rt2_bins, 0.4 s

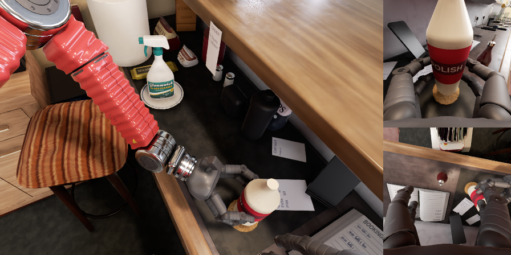R 442 -59 235, -1 0 -100, -1 100 0, 126, tips 18 -74 147, 18 74 147, -18 74 147, -18 -74 147. L 520 91 100, 47 -85 -25, -88 -48 0, 57, tips 19 38 146, 18 -34 146, -18 -32 146, -18 36 146. Camera 312 65 584, 38 44 -81, 79 -61 4

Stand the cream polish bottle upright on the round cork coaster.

0 128 128 128 128 128 128 0 128 128 128 128 128 128 128 128 128 128 128 128 128 128 121 128 128 128 170 128 128 128 128 128 128 128 128 128 128 128 128
